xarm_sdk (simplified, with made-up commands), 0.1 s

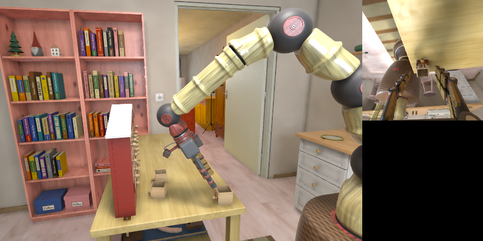R 428 -256 101, -50 4 -86, -10 -100 1, 70. Base. Camera 650 369 448, -19 -96 -19, -98 20 -2
arm.set_servo_cartesian([427.9, -256.5, 101.0, 179.4, 30.4, -5.9])
arm.set_gripper_position(451)
base.move(0.0, 0.0, 0.0)

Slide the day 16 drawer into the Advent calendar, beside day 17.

arm.set_servo_cartesian([424.9, -256.5, 85.3, 179.6, 30.0, -6.4])
base.move(0.0, 0.1, 0.0)
